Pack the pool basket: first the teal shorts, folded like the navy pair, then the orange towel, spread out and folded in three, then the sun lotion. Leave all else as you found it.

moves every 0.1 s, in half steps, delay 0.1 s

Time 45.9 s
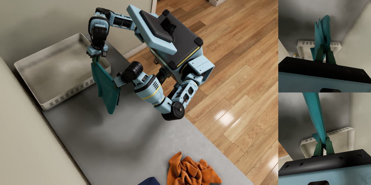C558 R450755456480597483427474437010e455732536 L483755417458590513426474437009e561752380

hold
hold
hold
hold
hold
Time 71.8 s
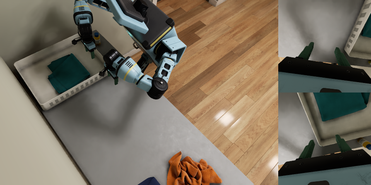C558 R435785501500600500441500581069e420720578 L477785450500600500441500581069e541747412

B494529502
B494530502
B493532502
B493533502
B493534502
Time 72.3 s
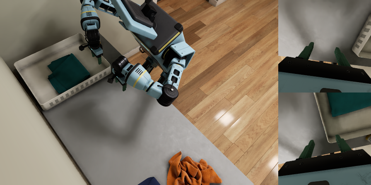C558 R448785489500600500441500580069e433720566 L490785438500600500440500580069e554747401

B493534502
B492535502
B492536502
B492537502
B492538502
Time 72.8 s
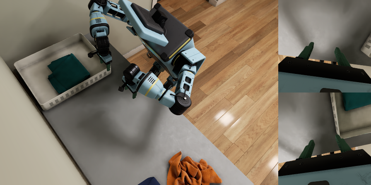C558 R463785476500600500440500580069e447720552 L506785425500600500440500580069e570747388

B492539502
B492539502
B491539502
B491540502
B491540502
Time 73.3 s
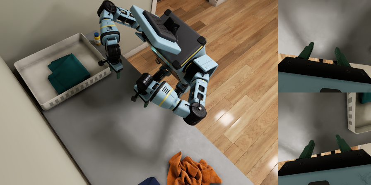C558 R480785461500600500439500579069e464720537 L523785410500600500439500579069e588747374

B491541502
B491541503
B492540503
B492540502
B491540502
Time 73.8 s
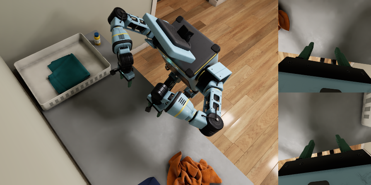C558 R496785446500600500439500579069e481720521 L540785396500600500438499579069e606747359

B491540502
B491540502
B492540502
B492539503
B492538503
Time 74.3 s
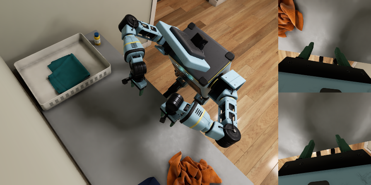C558 R516785430500600500438500578069e498720506 L560785380500600500438500578069e625747345

B492538502
B492537502
B492536502
B492535502
B492535502
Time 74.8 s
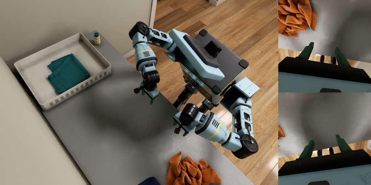C558 R533785416500600500437500578069e514720492 L577785366500600500437499578069e642747332

B493534502
B493532502
B493531501
B494530501
B494529502
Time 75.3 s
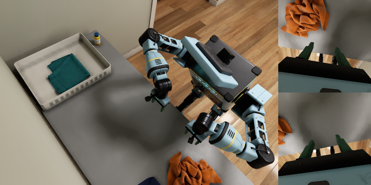C558 R547785404500600500437500577069e529720479 L592785354500600500437500577069e658747320

B494528502
B494526501
B495524501
L499500502 B495523502
B495522502
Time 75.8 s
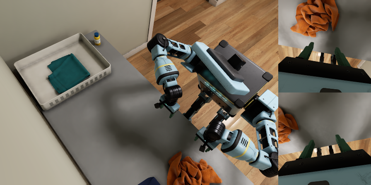C558 R559785394500600500436500577069e540720469 L604785345500600500436500577069e671747311

B496520501
B496518501
B496517501
B497515501
B498513500
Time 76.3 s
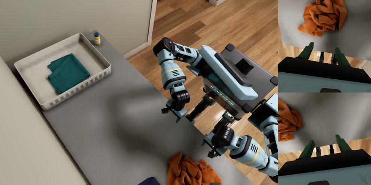C558 R568785387500600500436500577069e549720462 L613785338500600500436500577069e680747304

B498511500
B498510501
B498508501
B498506500
B499504500
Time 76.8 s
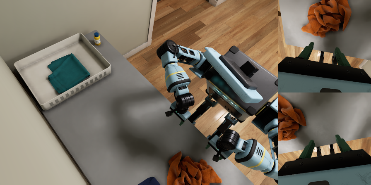C558 R573785383500600500436500577069e554720458 L618785334500600500436499577069e685747300

hold
hold
hold
hold
hold
hold
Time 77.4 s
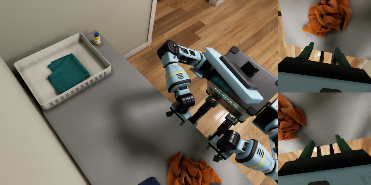C558 R573785383500600500436500577069e555720457 L618785334500600500436500576069e686747300

R500506497499500502500 L500506500500486500500
R501512496498500503500 L500512500500472500500
R502516494498500503500 L502516501500466500500
R502516494496500505500 L503518500500462500500
R502516494496500505500 L503520500500460500500
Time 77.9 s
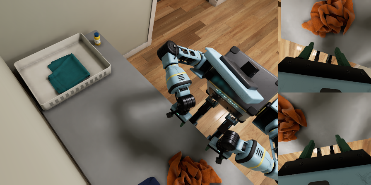C558 R573787382498600499436500577069e555721456 L618787334500600500424500565069e686748299

R502518494495500504497 L502520501500456500497
R500520493495500504500 L502522501500452500500
R500522493496500505500 L502524501500450500500e507502498
R502522491495500506500 L501524498500448500500e507500498
R503522492495500506500 L501524498500446500497e504502498
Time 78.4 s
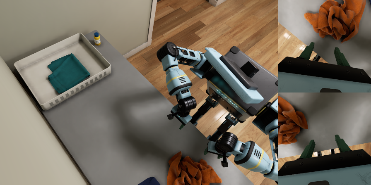C558 R573793380493600495436500577066e554722455 L619794334500600500402500522066e687749299

R503524492495500506500 L502528501500444500500
R502526491495500506497 L503530502500440500500
R502526491494500505497 L504530501500438500500
R503526490492500507500 L503530500500438500497
R503526490494500508500e505500486 L502530501500438500500
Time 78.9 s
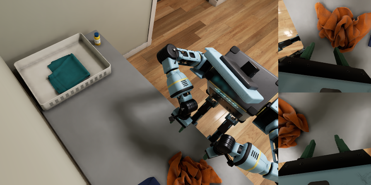C558 R574799378488599490436500577063e554723453 L620800335500600500404500472063e688752298

R503526490495500506500e506498485 L502530501500436500500e503504500
R502526491495500506500 L504532501500436500500e503502500
R502524491494500508497 L503532500500436500496
R502526491494500508500 L502534501500438500500
R502526491495500506500 L502532501500438500500
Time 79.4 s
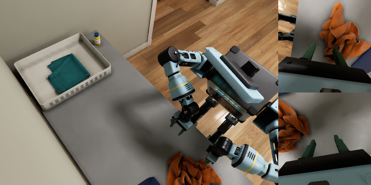C558 R575807375480597484436500577060e556723449 L620810335500600500441500419056e689754298

R502526491494500505500 L503530502502438501500
R502526491494500505500 L504532501500440500496
R503524490495500506500 L503530500500442500500e501510498
R504522491495500506497 L502530501500444500500e501506498
R503522492495500506500 L503528502500446500500
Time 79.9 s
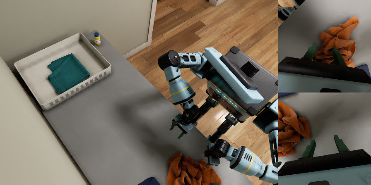C558 R575814372475595479436500577059e556726444 L621819335500600500495500400052e689758298

R502520494495500506500 L502526501499450502497
R502520494496500505500e504506485 L503528500500452500500
R500518493495500504500e505504486 L503524500500454500500
R500518493495500504500 L500522500500458500500
R502516494496500505500 L502522501500460500497
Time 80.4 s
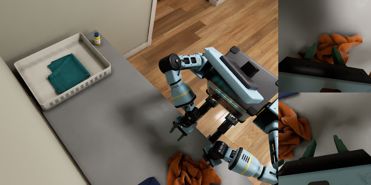C558 R576819370471592475436500577057e557728440 L622825335500600500536500407049e689761298

R502514494 L502520501500464500500
R501512496498500503500 L502516501500470500500
R500508497 L500510500500482500500
hold
L500500500
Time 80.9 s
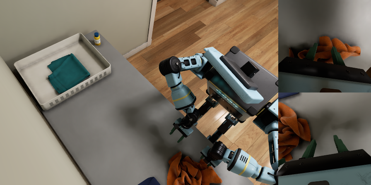C558 R576823369468591473436500577057e558730437 L622830335500600500562500422046e689764298

hold
L500502500
L502512501
L505522504500500500497
L506530505
L508534503
L504532501e500508500
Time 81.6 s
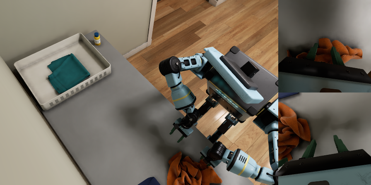C558 R576822369468591473436500577057e558730437 L623834336500600500562500421043e689766298

L502528501
L502524501
L502522501
L502518501500500500497
R500500500 L502520501500500500509
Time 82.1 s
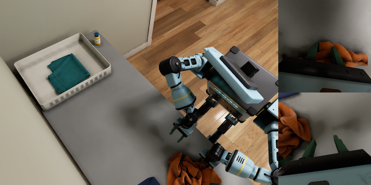C558 R576822369468591473436500577057e558730437 L624841336500600500562500422043e689769298

hold
L502518501504500498492
hold
hold
hold
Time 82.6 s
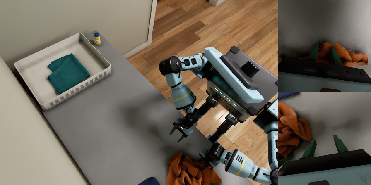C558 R576822369468591473436500577057e558730437 L624841336500600498562498422035e688769298

L500518503504500501492
hold
L502518504504502501492
hold
L502518504506500499492
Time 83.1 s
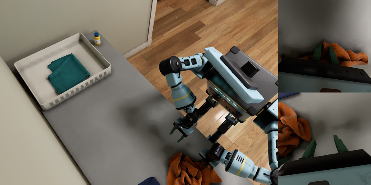C558 R576822369468591473436500577057e558730437 L624841336500600498562498421021e688769298

hold
L502518504503500500493
hold
L503518502504500498495
L503518502504500498495
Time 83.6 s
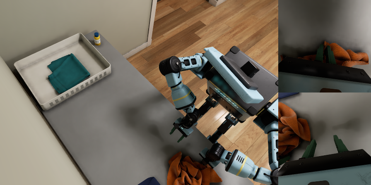C558 R576822369468591473436500577057e558730437 L623841336499600498562499421010e688769298

hold
hold
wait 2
R505504494500500500497 L506506502
R508506489 L508494503
R514506485 L509482502
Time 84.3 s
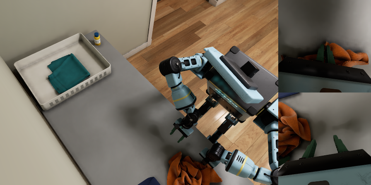C558 R577823369468591473436500577054e558730437 L624840336500600499562500421006e689769298

R516508485 L507470500
R519510482 L508464499
R520510480e515504474 L510464497502502501490
R520510480 L512466494503508502500
R521510478500500500496 L516468492505516504500
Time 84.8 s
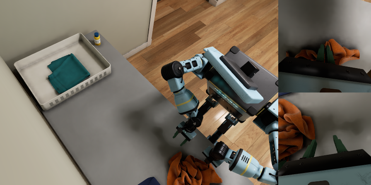C558 R582825364468591473436500577054e561732431 L626832336499600500561501421005e692765297

R521512478 L521472486505520506500
R523512480 L524472481505520506500
R520510480 L527474478505518506500
R520510480 L528478476506518505500
R518510483 L529482475506518505500
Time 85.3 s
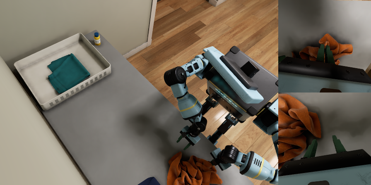C558 R587828358468591473436500577050e565735424 L632824331494600505547508412005e704762296

R516508485500498500497e517502480 L531486473505516506500
R514506485e515502484 L527490475504514505500
R512504487 L523492480503512502500e540492503
R508504493 L512494487502508501500
hold
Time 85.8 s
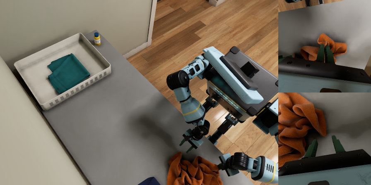C558 R591830354468591473435500576047e568737419 L639821325491599510535513407005e718761297

hold
hold
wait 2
R495508496
R490514493
R487520490
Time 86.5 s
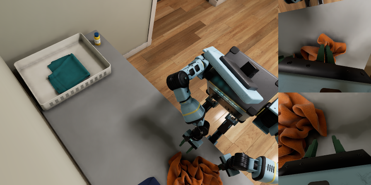C558 R591831354468591473435500576047e568738419 L640821325491599510534513407005e719761297

R487522488
R485524486
R485526486
R484526485
R485522486e504514491
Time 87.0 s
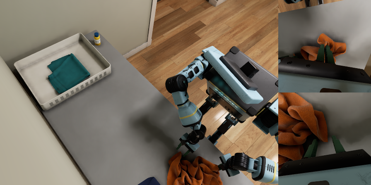C558 R587836350468591473435500576047e568743417 L640821325491599510534513407005e719761297

R488520489
R492516491
R495510496
hold
hold
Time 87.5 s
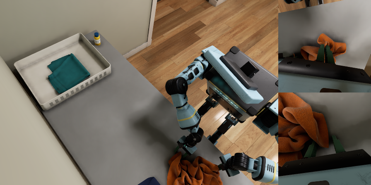C558 R584841348468591473435500576047e568747416 L640821325491599510534513407005e719761297

R500500500500500500491
hold
hold
hold
R500500500500500500491
hold
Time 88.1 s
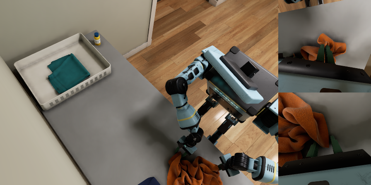C558 R584841348468591473435500576038e568747416 L640821325491599510534513407005e719761297

hold
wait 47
R500500500500500500490
hold
hold
hold
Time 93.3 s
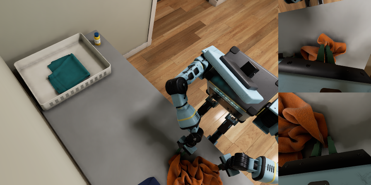C558 R584841348468591473435500576019e568747416 L640821325491599510534513407005e719761297

R500500500500500500490
hold
hold
hold
R500502500500500500494
R500502500500500500494
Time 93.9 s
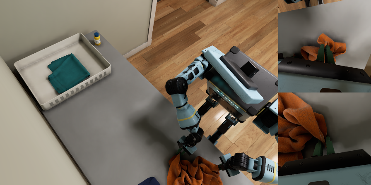C558 R584841348468591473435500576012e568747416 L640821325491599510534513407005e719761297

hold
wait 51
R498486509503494500500 L498490499500506503500
R496470519504486498500 L497476498500510503500
R495462524505482496500 L494468498499514502500
R496460525507480498500 L493468500499516502500
